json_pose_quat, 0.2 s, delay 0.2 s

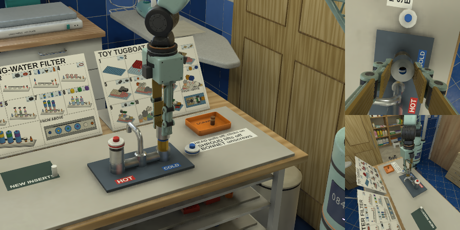R 500 -442 150, 0 0 -100, 1 100 0, 43. Camera 1171 810 886, -44 -78 -44, -87 49 1
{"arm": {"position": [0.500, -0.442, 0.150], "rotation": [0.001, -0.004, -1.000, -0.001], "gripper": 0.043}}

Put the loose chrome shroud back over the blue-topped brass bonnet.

{"arm": {"position": [0.501, -0.442, 0.128], "gripper": 0.034}}
